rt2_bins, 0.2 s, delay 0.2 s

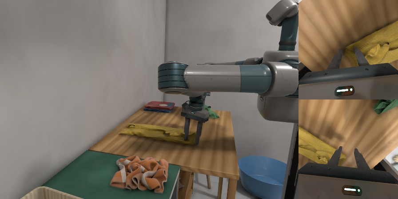R 438 -160 851, 5 11 -99, -92 -37 -9, 51. L 431 67 784, 6 -2 -100, 93 -37 6, 50. Base. Camera 334 1135 1254, 28 -93 -24, -96 -29 1

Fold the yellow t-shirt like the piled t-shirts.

0 128 128 128 128 128 128 154 128 128 127 128 128 128 155 128 128 128
